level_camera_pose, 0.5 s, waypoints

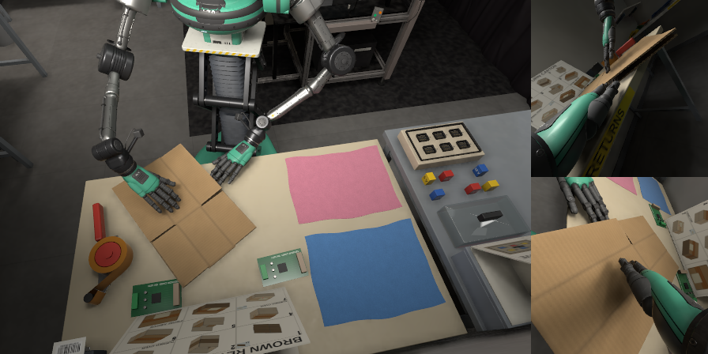R -379 888 473, -19 98 8, 87 21 -45, 30, tips 56 104 74, 27 143 97, 4 154 101, -18 145 97, -39 121 88. L -127 956 590, -24 93 -28, 62 37 69, 29, tips 56 -104 74, 27 -143 96, 5 -153 103, -18 -145 97, -39 -120 88. Base. Camera 1711, 0 86 51, 100 0 0
R405722368481598508587521455030t500500500i500500500m500500500r500500500l500500500 L468739398476593472562537569029t500500500i500500500m500500500r500500500l500500500 B500500500

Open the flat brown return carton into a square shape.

R405724369478597511586525456015i501499500m501489510l500502497 L467739396476593472562537569030t500501500m499498497l500498497
